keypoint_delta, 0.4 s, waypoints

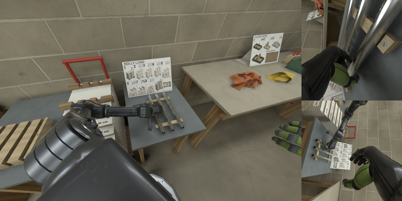R 355 250 98, 5 63 78, -96 -17 21, 57, tips 15 11 124, 21 83 125, 3 82 126, -12 82 122, -28 84 110. L 34 609 472, -16 81 56, -96 0 -28, 23, tips 15 -21 124, 15 -73 125, 6 -43 74, -10 -40 66, -22 -39 60. Base. Head 39 46. Camera 634, 0 72 70, 100 0 0

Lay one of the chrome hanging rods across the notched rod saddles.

R500500500505501499496499501t500500500m500500500r500500500l500499500 L500500500510500503490500497t501492500i500508500m500500500r500500500l500500500 B500500500
